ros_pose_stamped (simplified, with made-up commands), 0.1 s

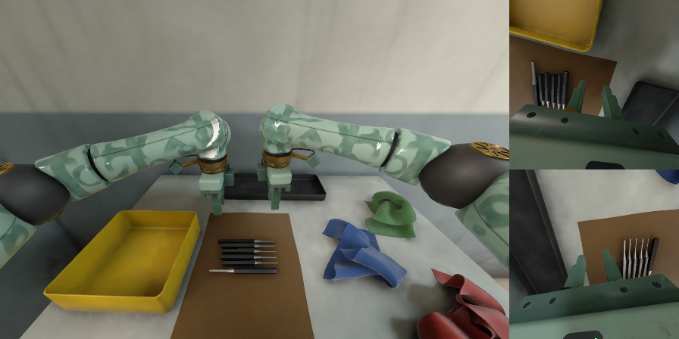R 582 -53 925, 0 0 -100, -100 -10 0, 31. L 572 98 914, -1 1 -100, 100 -1 -1, 30. Base. Head 0 32. Camera 225 0 1244, 85 0 -52, 0 -100 0
right_pose: {position: {x: 0.5816, y: -0.0525, z: 0.9250}, orientation: {x: -0.741, y: 0.672, z: -0.001, w: 0.001}}
right_gripper: {position: 0.0314}
left_pose: {position: {x: 0.5722, y: 0.0977, z: 0.9140}, orientation: {x: -0.709, y: -0.705, z: 0.000, w: 0.005}}
left_gripper: {position: 0.0304}
base: {forward: 0.0000, left: 0.0000, turn_left: 0.000}
head: {pan: 0.000, tilt: 0.551}

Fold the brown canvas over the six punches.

right_pose: {position: {x: 0.5873, y: -0.0511, z: 0.9024}, orientation: {x: -0.714, y: 0.700, z: -0.005, w: 0.003}}
left_pose: {position: {x: 0.5887, y: 0.0917, z: 0.8967}, orientation: {x: -0.709, y: -0.705, z: -0.002, w: 0.003}}
base: {forward: 0.0000, left: 0.0001, turn_left: 0.000}
head: {pan: -0.002, tilt: 0.551}
